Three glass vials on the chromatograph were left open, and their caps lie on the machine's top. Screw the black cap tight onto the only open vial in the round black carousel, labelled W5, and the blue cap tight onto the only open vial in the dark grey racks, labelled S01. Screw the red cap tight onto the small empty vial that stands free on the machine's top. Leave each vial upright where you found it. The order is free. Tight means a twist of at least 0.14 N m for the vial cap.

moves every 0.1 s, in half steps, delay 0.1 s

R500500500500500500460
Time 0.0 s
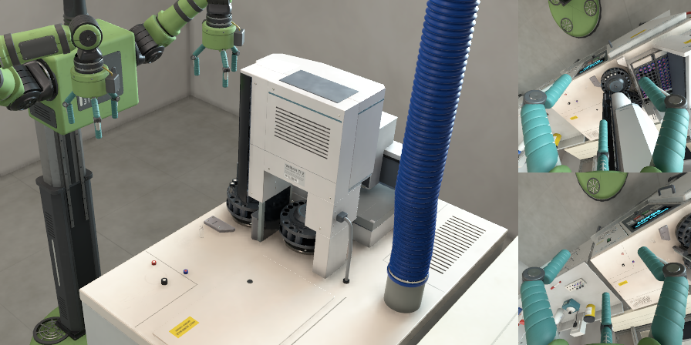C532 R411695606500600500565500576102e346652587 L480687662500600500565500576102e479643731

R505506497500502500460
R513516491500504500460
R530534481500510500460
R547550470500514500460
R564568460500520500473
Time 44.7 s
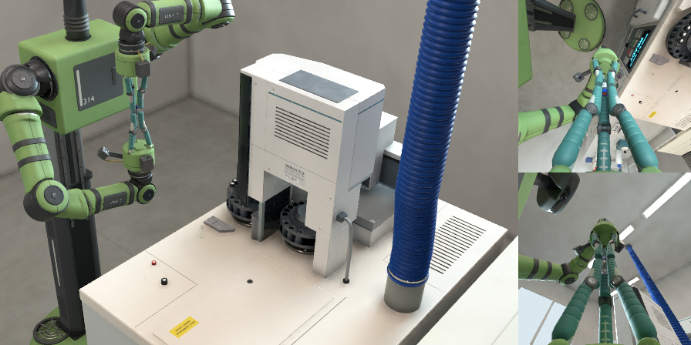C532 R428708646500400500454500411010e378746602 L428700646500600500599500512011e476653696

hold
hold
hold
hold
R500500500500498500517
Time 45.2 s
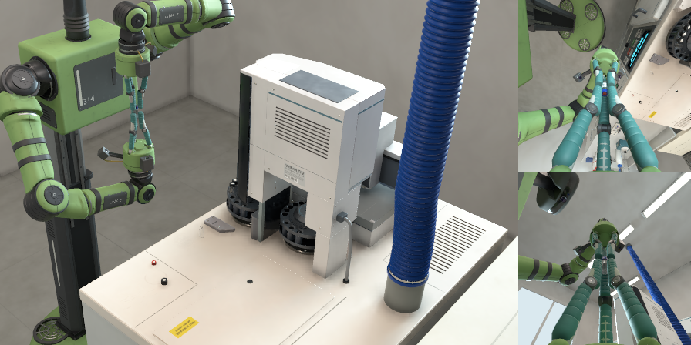C532 R428708646500400500455500411010e378746602 L428700646500600500599500512011e476653696

hold
hold
hold
L500498500
L500490500500496500500
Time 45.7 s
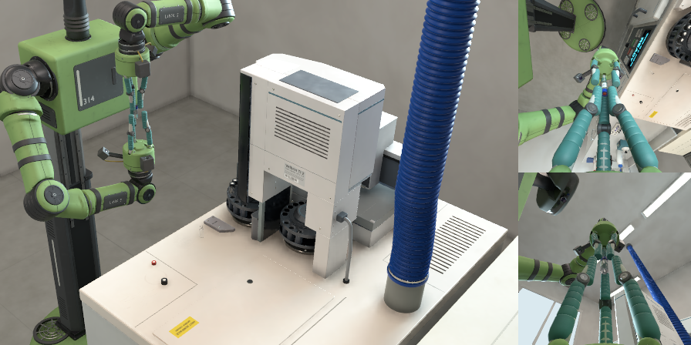C532 R428708646500400500455500411027e378746602 L428700646500600500599500511011e476653696

L500478500500488500500
L502462501500478500500
L504450501500470500500
L523450504500460500500
L542460507500454500500
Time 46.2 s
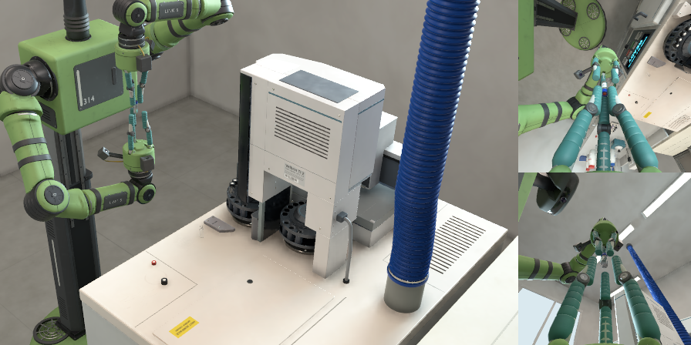C532 R428708646500400500455500411027e378746602 L429695646500600500598500520011e475651697

L566480509500450500500
L580498514501450498500e525498548
L588514515501448498500e531506553
L586526516500448500500e532512552
L583534517500448500500
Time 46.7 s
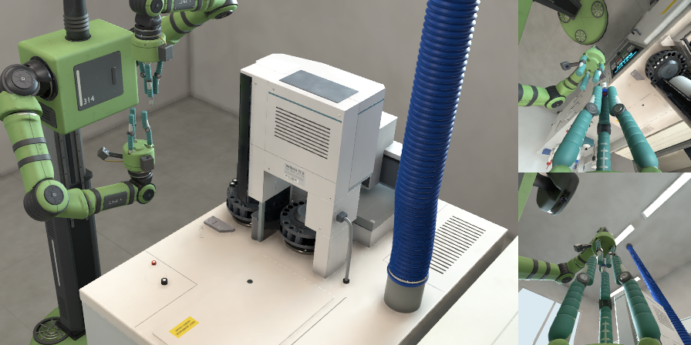C532 R428708646500400500455500411027e378746602 L440691648500600500586500551011e478649705

L582540518500448500500
L582546518500448500500
L582548518500448500500
L581550520500450500500
L581550520501450498500
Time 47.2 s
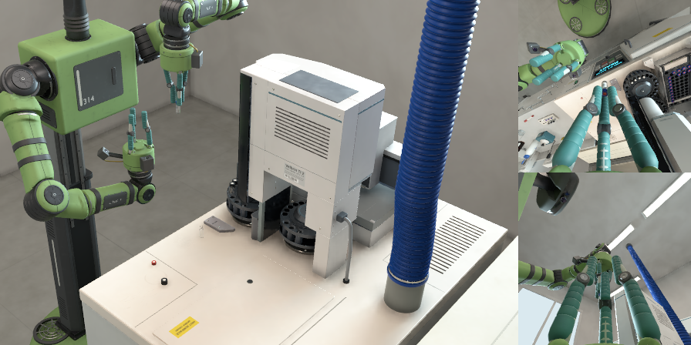C532 R428708646500400500455500411027e378746602 L457699651499600500563501578011e485654714

L581548520501448498500
L579548518501448498500
L579548518500448500500e517522538
L579550518500448500500
L581548520500448500500
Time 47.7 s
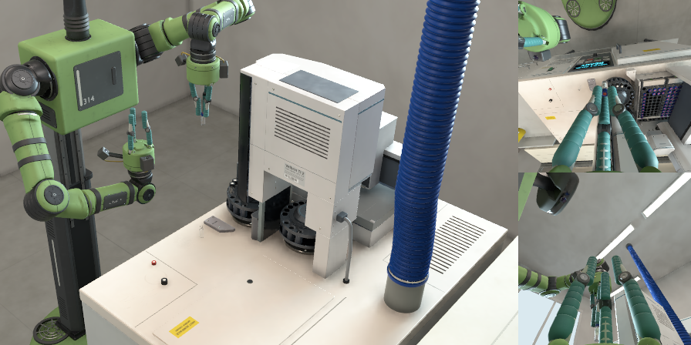C532 R428708646500400500455500411027e378746602 L472708655500600500532500595011e490660722

L581548520500448500500
L581548520500450500500
L579550518500450500500
L582550518500448497500
L579550518501448498500
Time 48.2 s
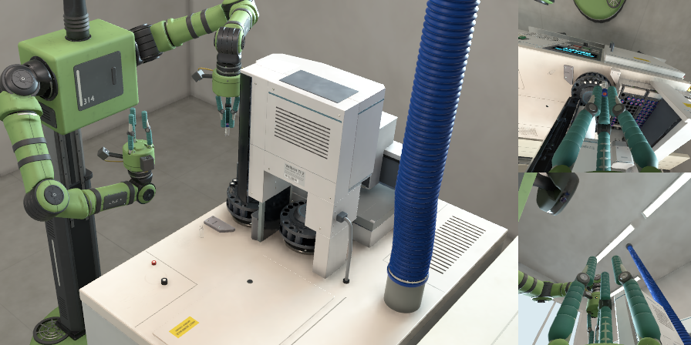C532 R428708646500400500455500411027e378746602 L488718658499600500498500600011e493665728

L579548518500448497500
L579548518500450500500
L579548518500450500500e506520511
L581548517500452500500
L580548506501458498500
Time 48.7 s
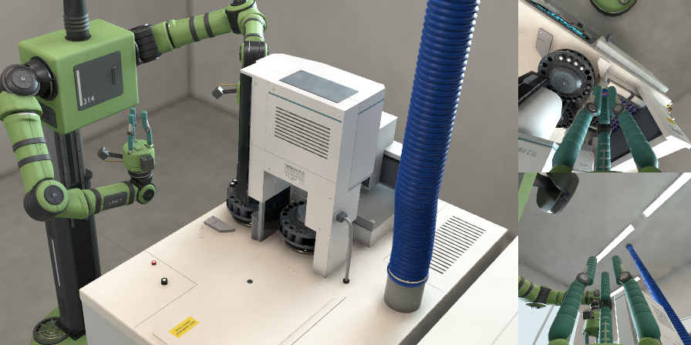C532 R428708646500400500455500411027e378746602 L504728662499600500463500593011e495670731

L576546492500466497500
L562546480500478497500
L548548475
L528552482
L515554489
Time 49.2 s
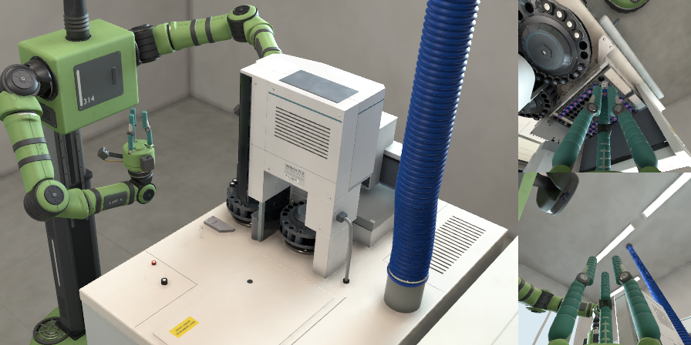C532 R428708646500400500455500411027e378746602 L518737661500600500444500583011e496675727

L505550497
L500542500
L497526500500500497500
L497516500500500494500
L497508500501500493500
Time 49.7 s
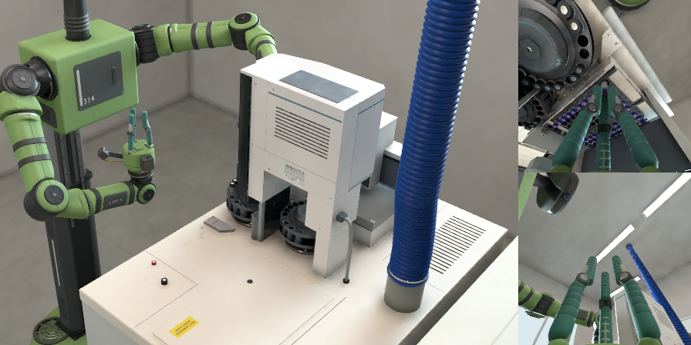C532 R428708646500400500455500411027e378746602 L520746659501600500444500583011e497679725

L497504500499500492500
L497504500499500492500
L498504499499500492500e499492502
L498504499502500491500
L498504499502500491500
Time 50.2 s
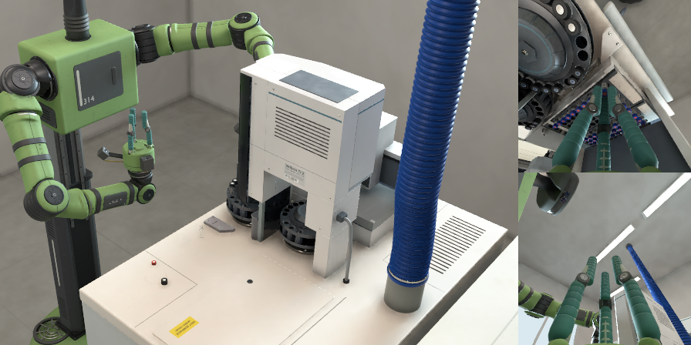C532 R428708646500400500455500411027e378746602 L519747659506600500444504583011e497679726

L498504499501500493500
L498504499501500493500
L499504502501500493500
L499504502501500493500
L499506502
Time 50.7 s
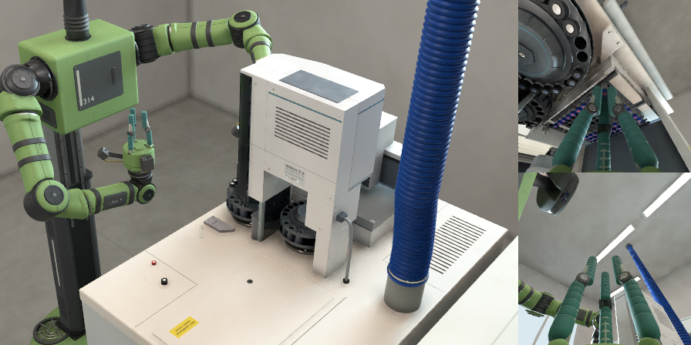C532 R428708646500400500455500411027e378746602 L519748659511599501444506583011e496678725

L498506499500500497500
hold
L500504500
hold
hold
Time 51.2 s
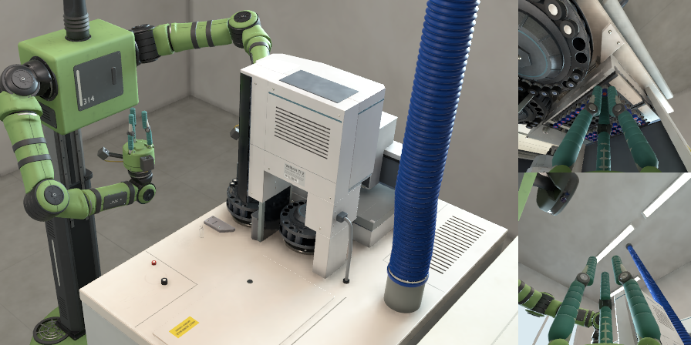C532 R428708646500400500455500411027e378746602 L518749659514599501444507583011e497678725

hold
hold
hold
hold
hold
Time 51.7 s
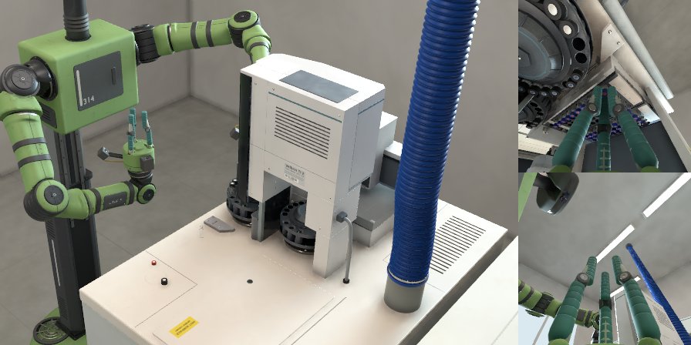C532 R428708646500400500455500411027e378746602 L518749659514599501444507583011e497678726

hold
hold
hold
hold
R505500507492504501497 L500500500500500500510
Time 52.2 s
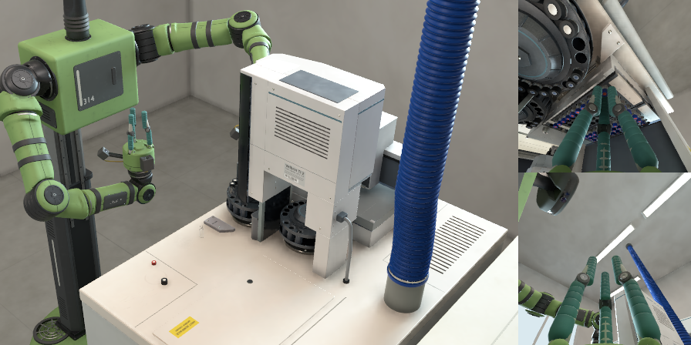C532 R428708646500400500455500411027e378746602 L518749659514599501444507583011e497678726

R510500516480508501500 L500500500500500500507
R519500530465514504500
R524500542451518505500 L500498500
R532500554435522505500 L500488500
R537502561425526504500 L500476500
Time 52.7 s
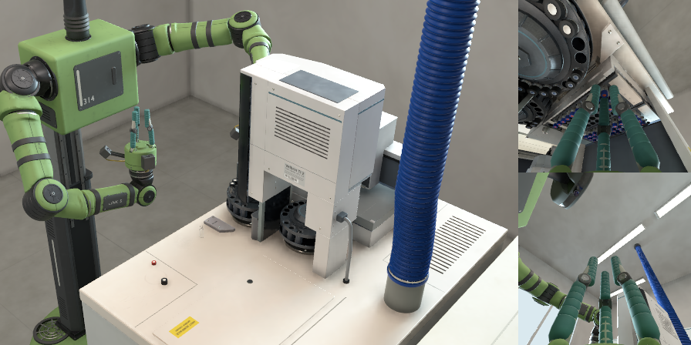C532 R431708650502401515450486414024e378743599 L518749659514599501444507583018e497678726

R538506560422526501500 L500464500
R536508553425524501500 L500460500
R530508542435520499500 L499456502
R524508531446516498500 L496456502
R520506523456512499500 L492458506e493474508
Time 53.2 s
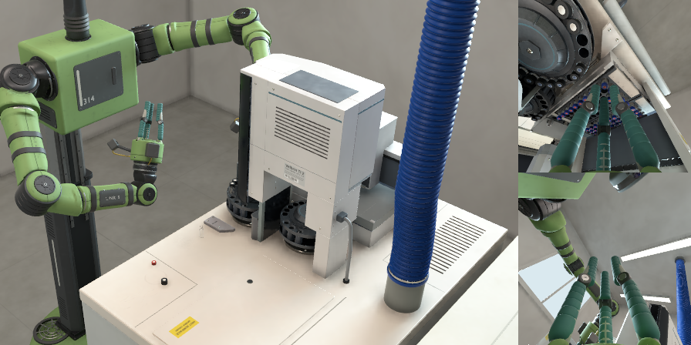C532 R438709661510420559439449440024e377732590 L518743659514599501444507583018e496675726

R518506519460510497500 L487460509500500503500
R518508519453510496500 L481464516
R523510520444512494500 L476470519500500506500
R525514517436512492500 L472474520500500506500
R524516512434512491500 L470476522500500506500
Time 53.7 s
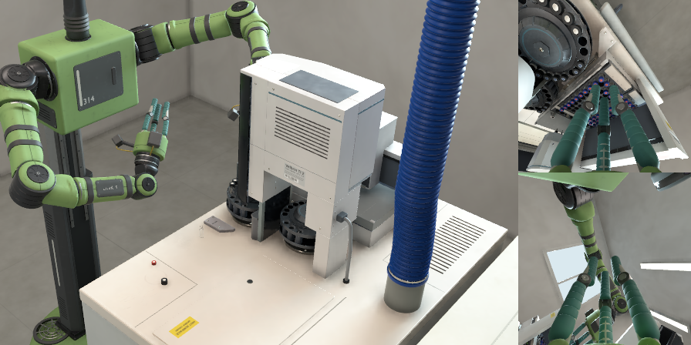C532 R442711665514442580433435464024e377722584 L516735661512599501444506583018e495671729

R522514506441510492500 L469478524500500506500
R517512502450508494500 L469478524499500507500
R515512497454504495500 L469478524
R514514493451502492500 L469478524499500507500
R516520485443502490500 L469480524
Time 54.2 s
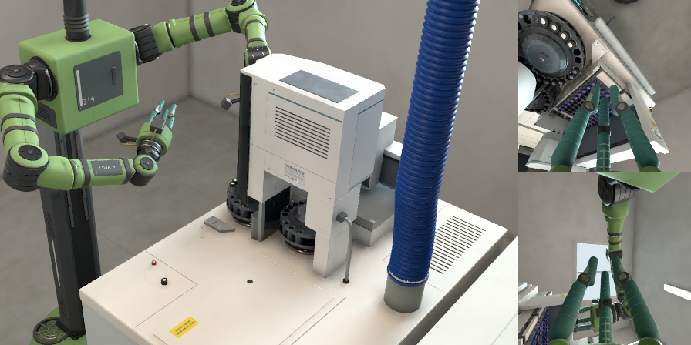C532 R446713666517476595429430495024e377707580 L510731666508600500444504583018e495670735

R520522477434502488500 L468480525499500507500
R518524473435500489500 L462476525499500507500
R515520471440498490500 L455472525494500510500
R512518474451498492500 L440470514481500513500
R509514474460498494500 L429468499466500515500
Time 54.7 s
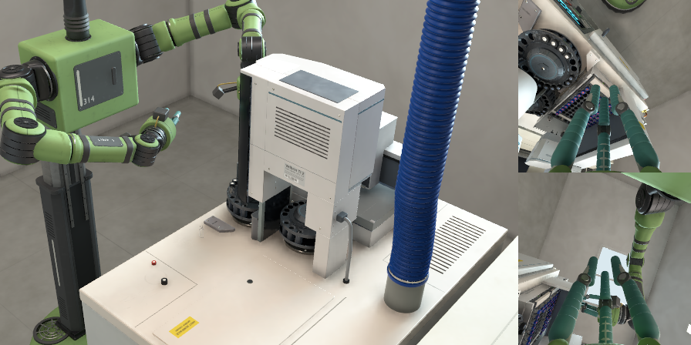C532 R449717662517514598424439522024e378689579 L503726671504600499444503583018e494669741

R508516472460496494500 L421472472446500517500e489522577
R507520464453494494500 L421480448430500516500e488534582
R509526447440490490500 L423484430419500517500
R512534428427488490500 L426486423413502518500
R512538410418484490500e519394548 L428486422411502518500
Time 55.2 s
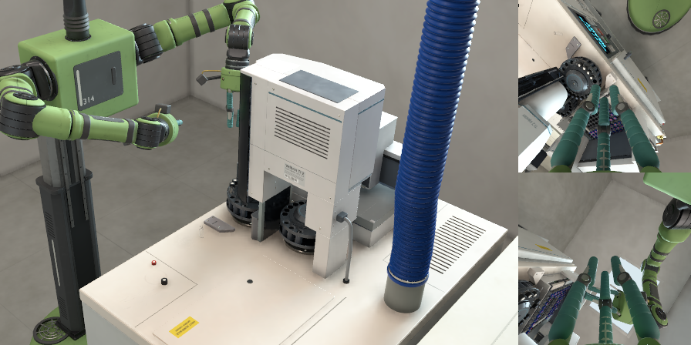C532 R450721656516543589420452537024e379675582 L488722665494594465443525578018e492674755

R511542396413480494500e523396556 L428484424408500518500
R510542384412478495500e527406563 L431482430408500518500
R508542377412474498500e530428557 L433482437412500516500
R505542372415474501500e529456543 L442484450423500516500
R505542369418472503500e530482529 L450486462436500513500
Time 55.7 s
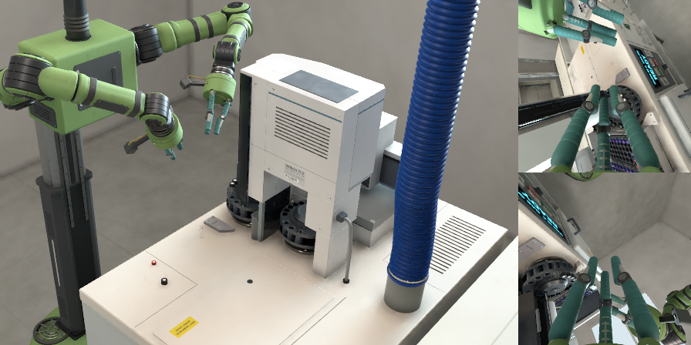C532 R452729636509584554413481545024e383657592 L475719651485556419438559552018e489686767

R512544373424474506500e535500520 L460488473450502509500
R520546385431476506500e544512519 L467492480462502507500
R529544414448482505500e546526514 L473494485471504506500
R539542446e545534510 L478496489475502505500
R542538473485494503500e543538508 L481496491478502504500
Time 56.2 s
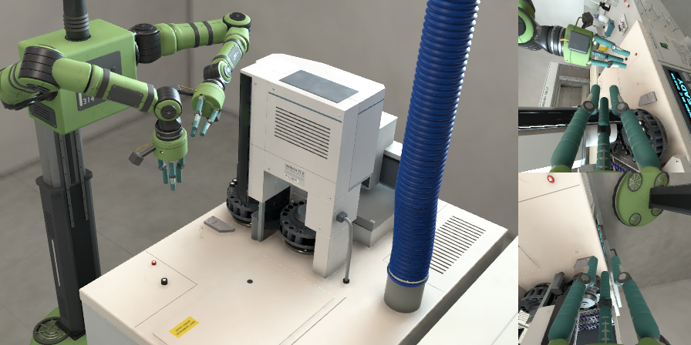C532 R455737613501600508406498535024e390656596 L467717645482524405434569530018e489695768

R543536484 L484496491478500504500
R542534488494498500500 L487496491478500504500
R543536490 L482496490475500505500
R546538492 L481494489469500505500
R549540492 L478494489465498507500
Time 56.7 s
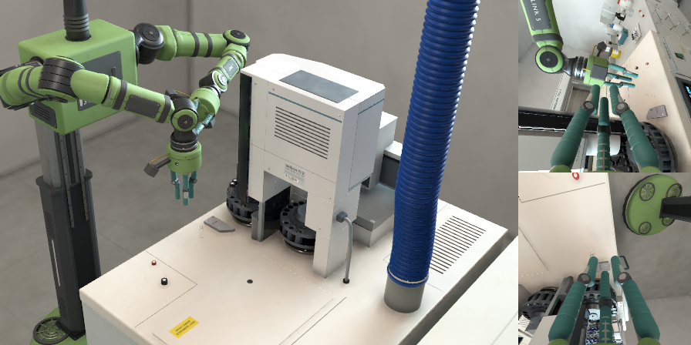C532 R463744608499600500405499532024e399663598 L463716643480509402432570520018e487710767

R549542492 L478494489461498509500
R541548493 L477494490461498509500
R530552496 L474492491458498509500
R517546499e514542499 L475492492461498509500
R507534498e507534492 L477494493464498508500e444582476
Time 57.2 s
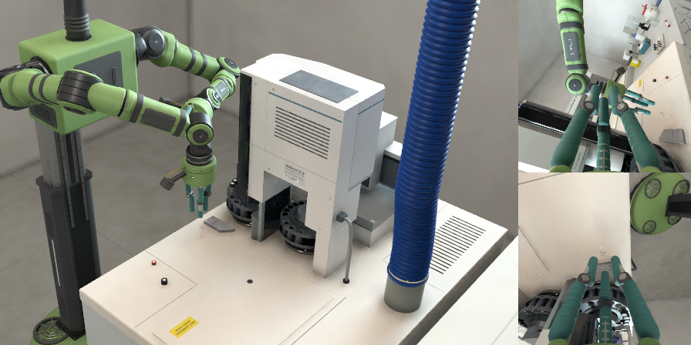C532 R472753607499600500405499532024e407672602 L458714641481483403428570502018e478733765

L473492495458500509500e444574470
L468490494450500509500e440576459
L461488496440500511500e431582445
L457488497437498512500e430578437
L460490500443500511500e439564439
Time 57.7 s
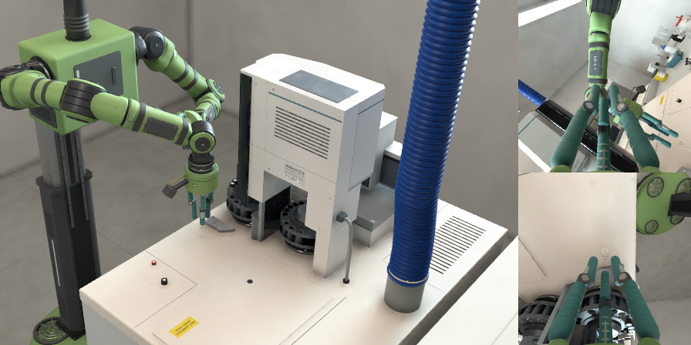C532 R473757606500600500405500532024e407676601 L453712639483453413424562481018e466750758

L467492501452500509500e452548445
R500500500 L473494503459500507500
L478494504462500507500
L472494508454500508500
L465490510443500511500
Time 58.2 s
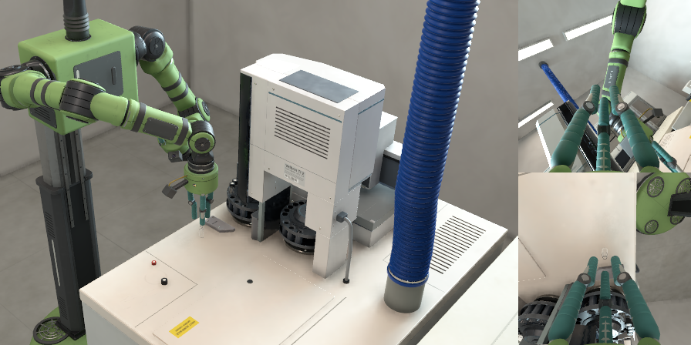C532 R473757606500600500405500532024e407676601 L446711640487426434421548462018e456760747

L455490512430500514500
L450490515422500514500
L450492518422500514500
L457492519430500514500
L467494517446500511500
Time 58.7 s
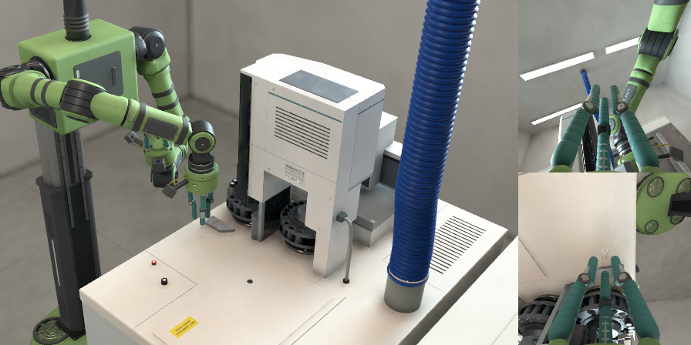C532 R473757606500600500405500532024e407676601 L438709642495404473418520447018e444766727

L477496512462500507500
L487498509476500503500
hold
hold
hold
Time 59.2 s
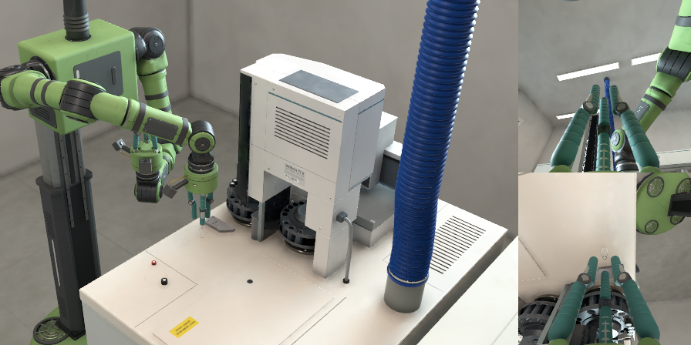C532 R473757606500600500405500532024e407676601 L434708644500400500417500444018e438766714

hold
R500512500
R499524502
R499536502
R500538500
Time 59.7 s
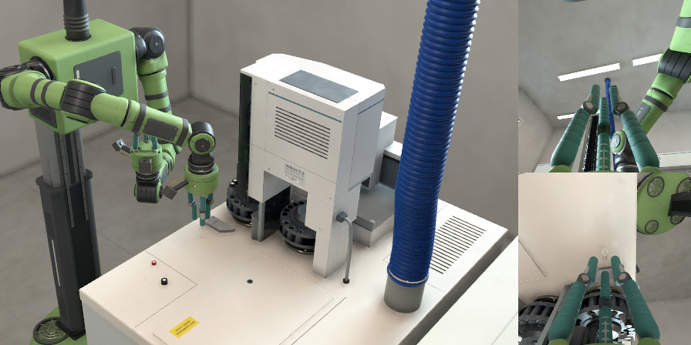C532 R473759607500600500405500532024e408677601 L434708644500400500417500444018e438766714

R500532500
R500522500
hold
R500504500
hold
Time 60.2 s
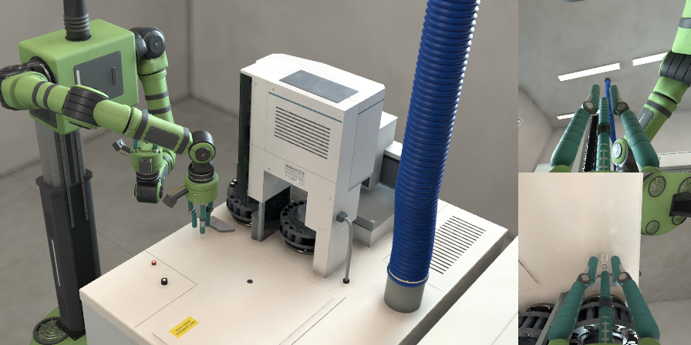C532 R473764607500600500405500532024e409680601 L434708644500400500417500444018e438766714

hold
R500500500500500500483 L500500500500500500510
hold
R500500500
hold
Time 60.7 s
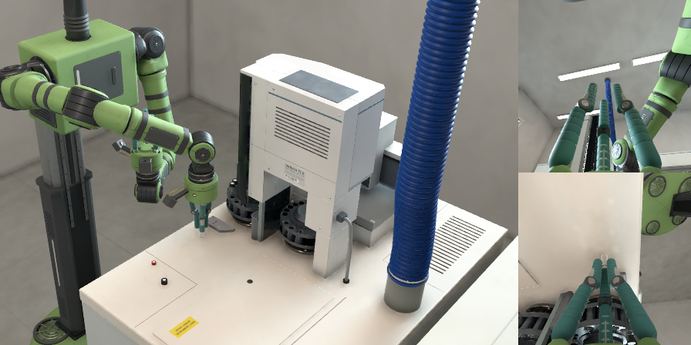C532 R473765607500600500405500532008e409680601 L434708644500400500417500444028e438766714

R500492500
R500478500
R499454502
R496428505500498500500
R488404511500496500500
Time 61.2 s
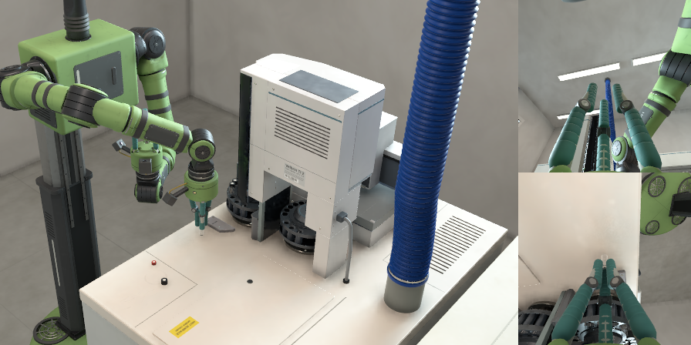C532 R473762607500600500405500532008e408679601 L434708644500400500417500444028e438766714

R479384521500490500500
R466376534500486500500
R454374545500480500500
R446376551502478501500
R443378554502476501500
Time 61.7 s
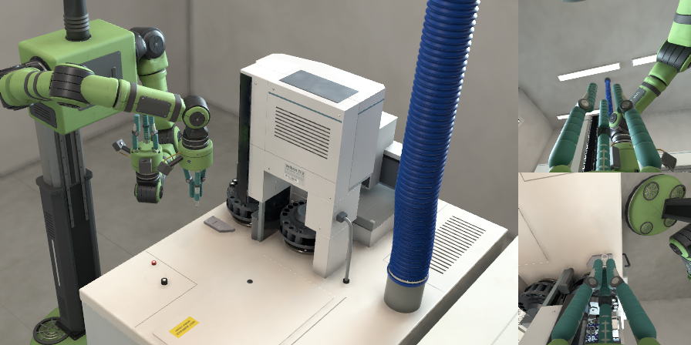C532 R468741611500600500403500526008e401665600 L434708644500400500417500444028e438766714

R442380555502476501500
R442380555500476500500
R443380557500476500500
R442378555500474500500
R440380557500474503500
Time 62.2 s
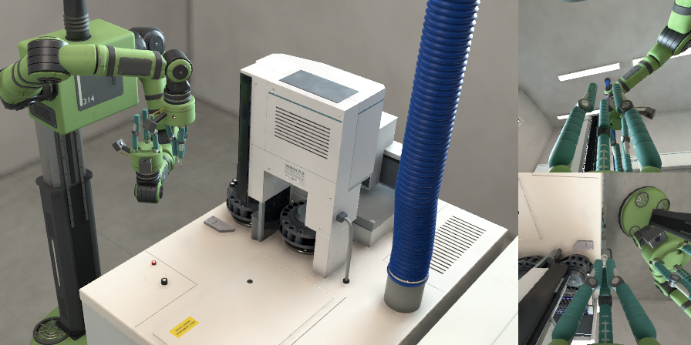C532 R457717622501600500400501510008e391651600 L434708644500400500417500444028e438766714

R439382558500476503500
R435392563500478503500
R429408570502482501500e451450526
R424434572e452456522
R427464569
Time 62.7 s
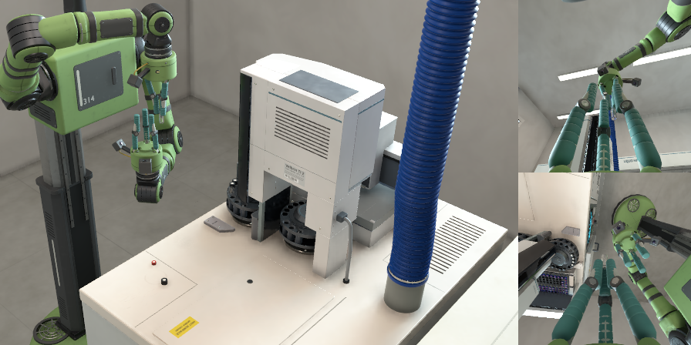C532 R445694634500600500400500494008e381640604 L434708644500400500417500444028e438766714

R442496555
R463528537500498500500
R480548520
R493556508 L503500497
R497550503
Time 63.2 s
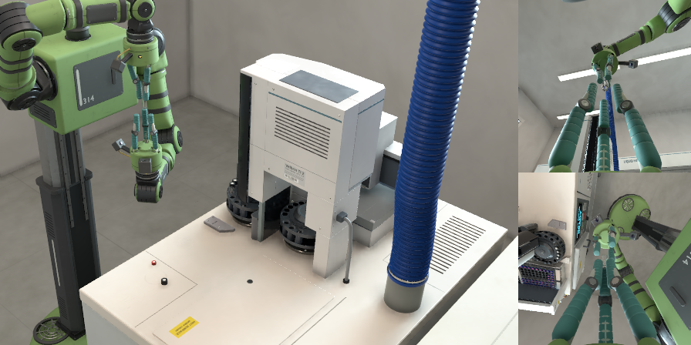C532 R434693644501600500400501491008e375636606 L433708645500400500417500444028e438766714

R500536500
R500522500
hold
hold
hold
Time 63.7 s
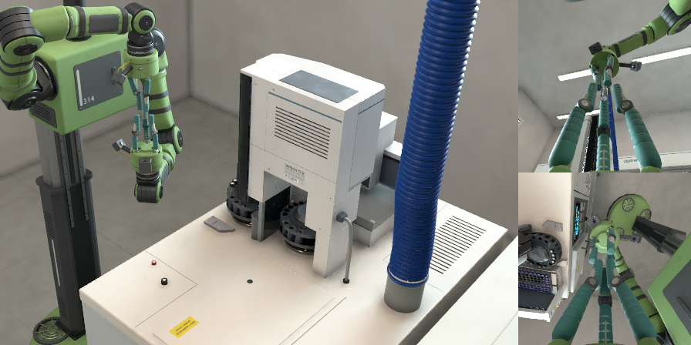C532 R434700644500600500400500491008e376638605 L434708644500400500417500444028e438766714

hold
L500500500500500500472
hold
hold
hold
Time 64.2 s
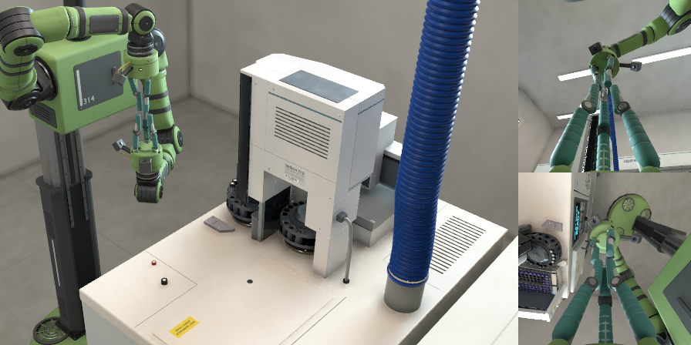C532 R434700644500600500400500491008e376638604 L434708644500400500417500444012e438766714

hold
R500500500
hold
hold
R500500500500500500516
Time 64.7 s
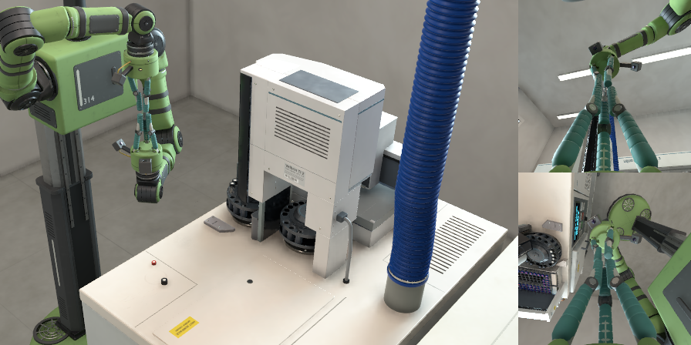C532 R434700644500600500400500491008e376638604 L434708644500400500417500444011e438766714

hold
hold
hold
R500492500
R498476499
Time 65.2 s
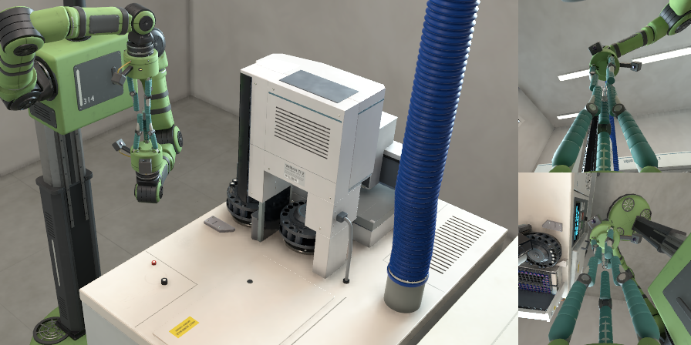C532 R434700644500600500400500491024e376638605 L434708644500400500417500444011e438766714

R502466489
R505464470500496500500
R511478441500492500500
R516500411500488500500
R519532392500484500500
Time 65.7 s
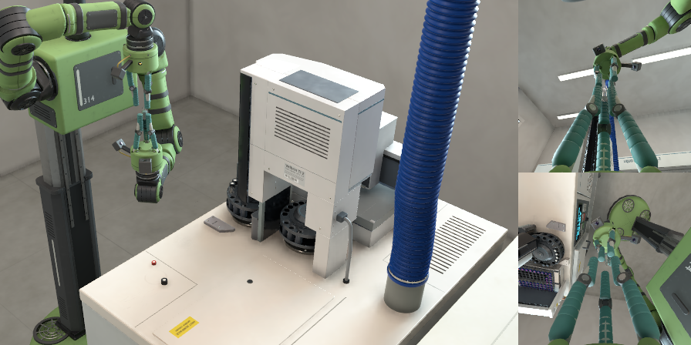C532 R434695641500600500401500489024e375638604 L434708645500400500417500444011e438766714

R520562385500482500500
R519588389500482500500
R519602395500482500500
R517610401499482502500
R517612404497480500500e501562459
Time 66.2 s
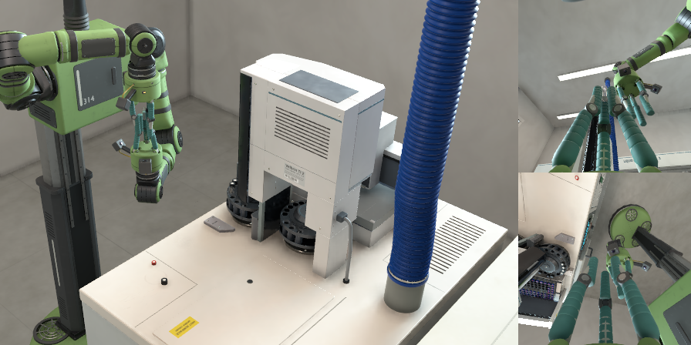C532 R438706620500600501402500478024e373648593 L434708644500400500417500444011e438766714

R517612404498480499500e503562463
R517612404498480499500e505562467
R517612404500482500500e506564468
R517614404500482500500
R517614404498482499500
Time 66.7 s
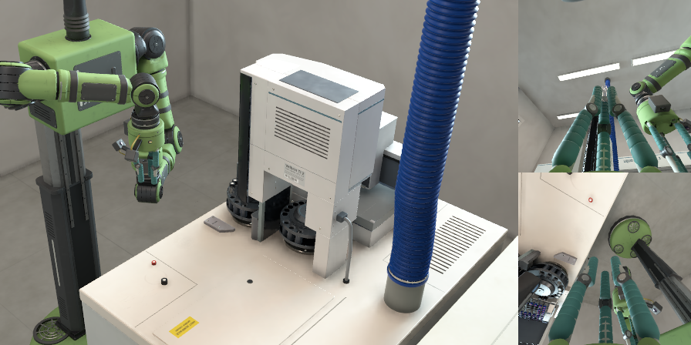C532 R442728601500600500406500465024e374661585 L434708644500400500417500444011e438766714

R517614404498482499500
R515614410498482499500
R513614421498484499500
R510606443498488499500
R506592466
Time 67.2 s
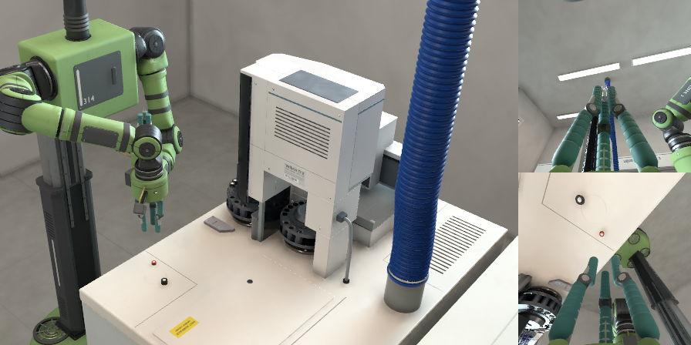C532 R445751582500600501411500454024e378675581 L434708644500400500417500444011e438766714

R503568484
R502544494
R501524498
hold
hold
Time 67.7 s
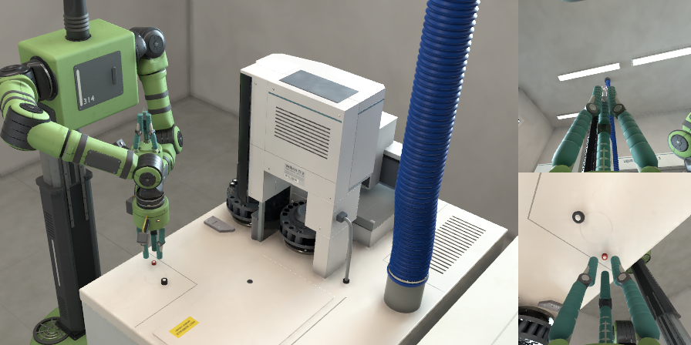C532 R446764578500600500413500451024e380683580 L434708644500400500417500444011e438766714

hold
hold
R500510500
R500520500
R500530500
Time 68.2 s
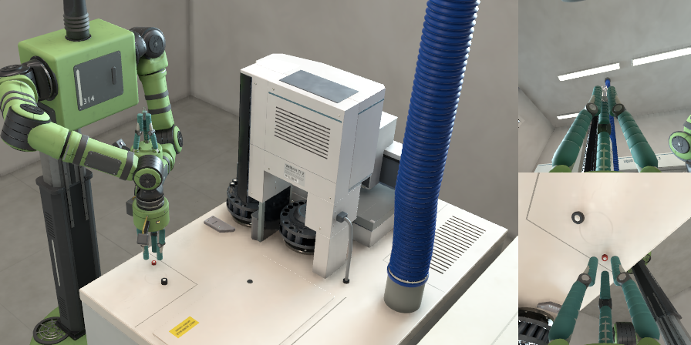C532 R446765578500600500413500451024e380683580 L434708644500400500417500444011e438766714

R500532500
R500526500
R500518500
hold
hold
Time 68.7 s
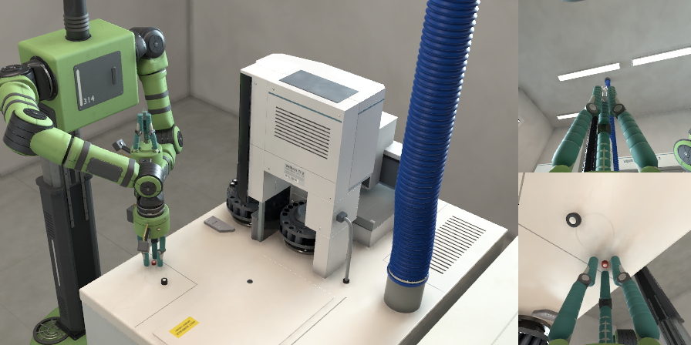C532 R446770578500600500413500451024e381686580 L434708644500400500417500444011e438766714

hold
hold
R500500500500500500476
hold
hold
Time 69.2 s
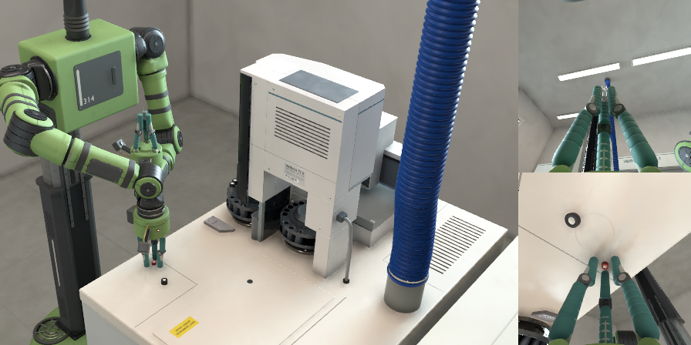C532 R446771578500600500413500451020e381686580 L434708644500400500417500444011e438766714

hold
R500492500500498500500
R500476500500494500500
R499450502500486500500
R498420509500478500500e486454501
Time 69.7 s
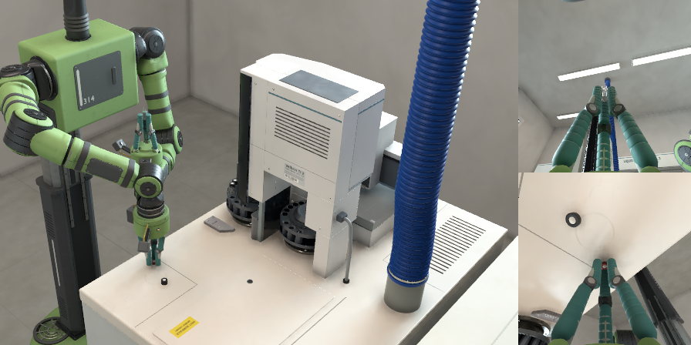C532 R446769578500600500413500450011e381685580 L434708644500400500417500444011e438766714

R494396522500472500500e482440503
R492380543500466500500
R488374563502462501500
R486376580502460501500
R482380591500460503500
